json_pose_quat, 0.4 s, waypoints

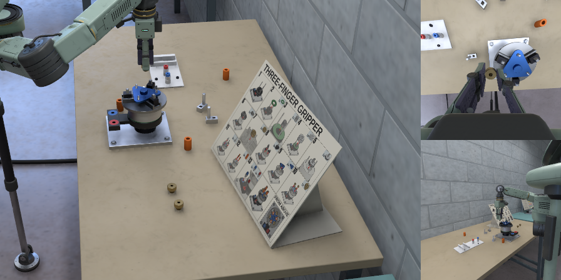R 632 10 192, -1 1 -100, 18 -98 -1, 22. Base. Camera 923 -1683 1139, -5 81 -58, 100 8 3
{"arm": {"position": [0.632, 0.010, 0.192], "rotation": [0.004, -0.996, -0.088, 0.003], "gripper": 0.022}, "base": [0.000, 0.000, 0.000]}

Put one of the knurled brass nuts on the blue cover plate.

{"arm": {"position": [0.670, -0.051, 0.198], "rotation": [0.000, -0.992, -0.122, -0.001], "gripper": 0.012}}
